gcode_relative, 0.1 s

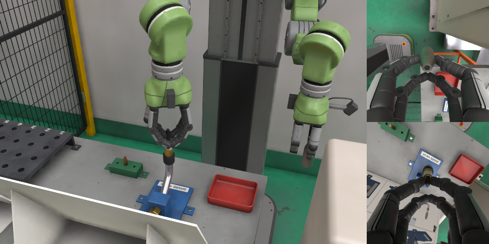R 568 -31 188, 1 -1 -100, -48 88 -1, 3, tips 19 -9 146, 18 10 146, -18 6 145, -18 -4 146. L 429 246 127, 0 0 -100, 100 0 0, 19, tips 18 16 145, 18 -19 145, -18 -4 145, -18 5 145. Base. Camera 1146 204 627, -80 -28 -54, -33 95 -1

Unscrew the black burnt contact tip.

T1 G91 G1 X-3.3 Y2.7 Z0.0 A-0.1 B0.2 C12.5 S0.0
T2 G91 G1 X0.0 Y0.0 Z0.0 A0.0 B0.0 C0.0 S4.0
